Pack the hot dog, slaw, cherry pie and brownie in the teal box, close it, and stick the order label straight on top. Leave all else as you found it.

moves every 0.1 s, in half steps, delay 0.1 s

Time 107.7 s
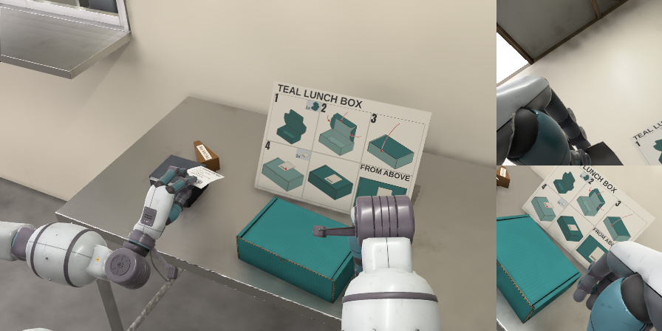C537 R545706446501600504518496598050t521523653i530593654m506593655e532714323 L456717520549511587495599491000t522451652i530436655m506433654e317740506

L618498428497506503500e627514482
L617498427496506501500e626512475
L617496427496506501500e624508468
R500500500 L615500426497506503500e621506462
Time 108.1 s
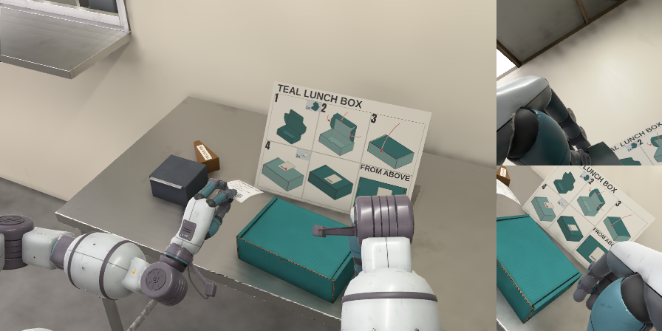C537 R545706446501600504518496598050t521523653i530593654m506593655e532714323 L481717505552513585493599489000t522451652i530436655m506433654e344743502

L613500428497506503500e614502458
L600502436497504503500e601500457
L586500444496504501500e585498460
L563502458e562498468
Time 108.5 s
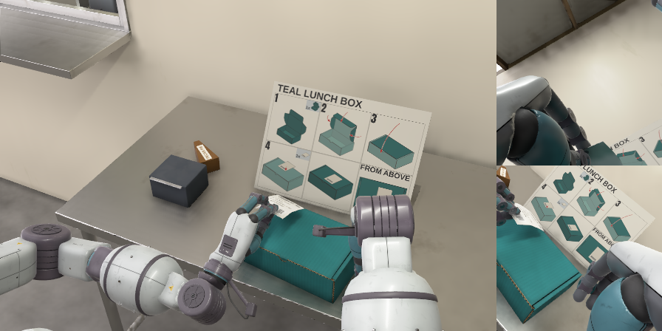C537 R545706446501600504518496598050t521523653i530593654m506593655e532714323 L504716491554515583491599487000t522451652i530436655m506433654e368744494

L544500473499504501500
L521502487
L507500496i500505498m500503499
hold
